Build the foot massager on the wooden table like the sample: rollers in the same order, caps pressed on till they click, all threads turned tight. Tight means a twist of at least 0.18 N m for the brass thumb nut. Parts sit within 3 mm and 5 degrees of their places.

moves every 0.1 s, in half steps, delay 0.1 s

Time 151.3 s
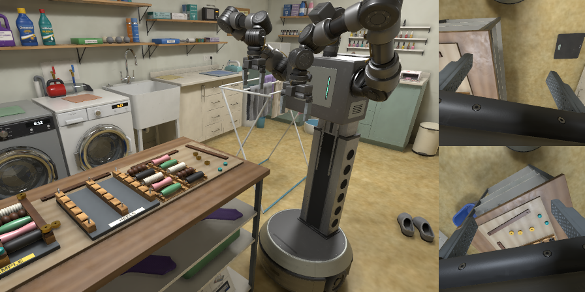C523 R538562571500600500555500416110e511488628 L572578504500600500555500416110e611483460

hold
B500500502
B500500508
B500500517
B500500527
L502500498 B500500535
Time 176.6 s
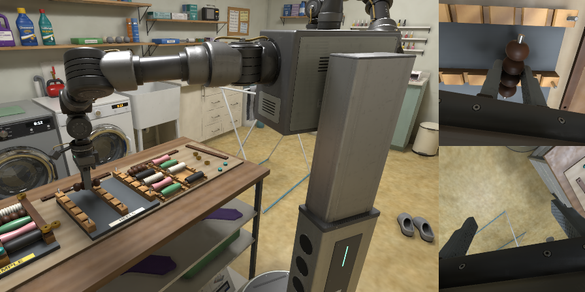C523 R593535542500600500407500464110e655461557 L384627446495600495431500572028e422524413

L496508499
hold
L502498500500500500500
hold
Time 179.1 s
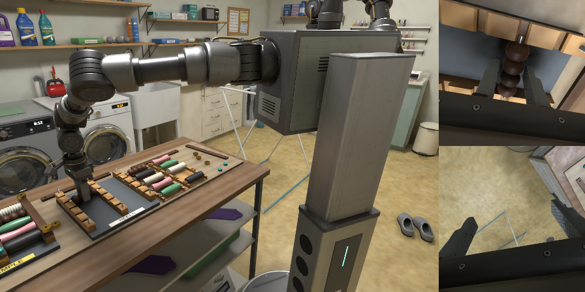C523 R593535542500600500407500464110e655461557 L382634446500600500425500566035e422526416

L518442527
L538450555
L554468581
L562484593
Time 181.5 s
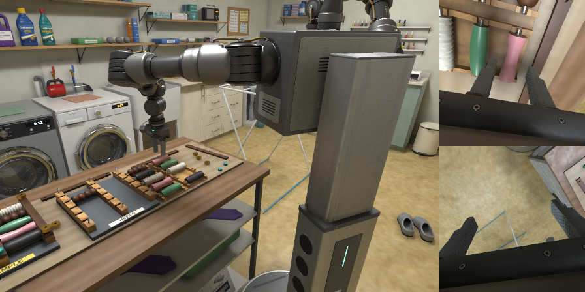C523 R593535542500600500407500464110e655461557 L433628522500600501425500566044e424529469

L500536500
L502548498e507520515
L500546498
L500532502
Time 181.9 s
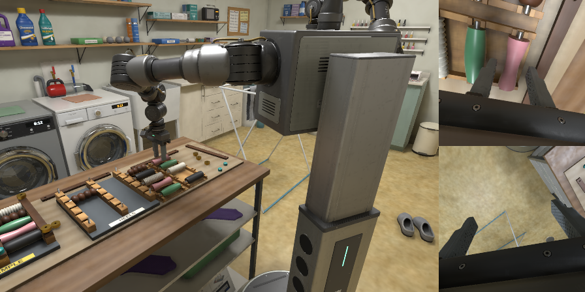C523 R593535542500600500407500464110e655461557 L433636522500600500425500566044e426533471

L502518500
hold
hold
hold
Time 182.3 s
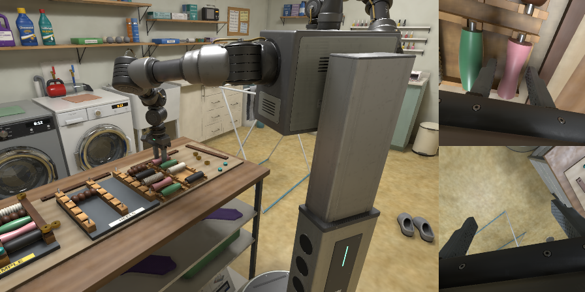C523 R593535542500600500407500464110e655461557 L433638522500600500425500566044e426534472

L498500500500500500460
L498500500500500500460
L500500500500500500460
L502500500500500500465
hold
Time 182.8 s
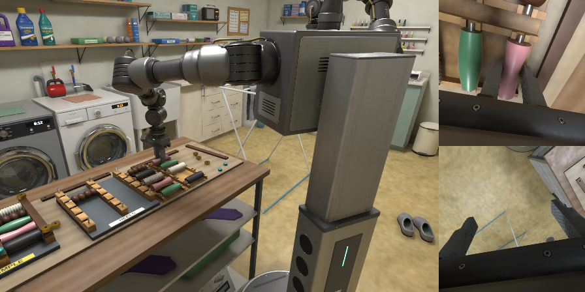C523 R593535542500600500407500464110e655461557 L433638522500600500425500566023e426534472

hold
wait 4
L500476500
L499450496
L492428481
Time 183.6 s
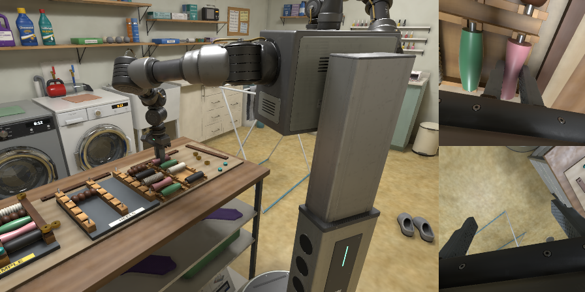C523 R593535542500600500407500464110e655461557 L433636522500600501425499566023e425532470

L487426458
L475442430
L467466409
L460488394
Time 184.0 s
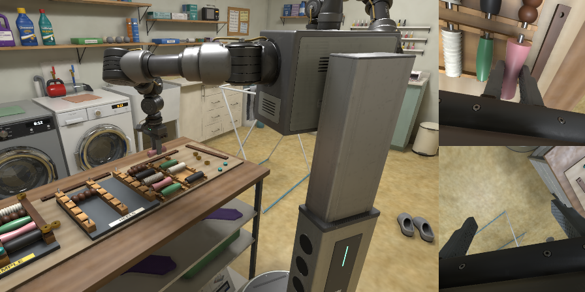C523 R594535542500600500407500464110e655461557 L429623512500600501425499566023e421526456

L459496392
L461500392
L463498393
L463498393
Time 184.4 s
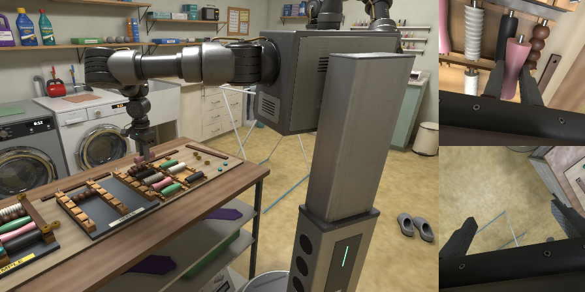C523 R593535542500600500407500464110e655461557 L421622491500600501425500566023e419525434

L461500392
L461500394
L460500394498500500500
L460498394496500503500
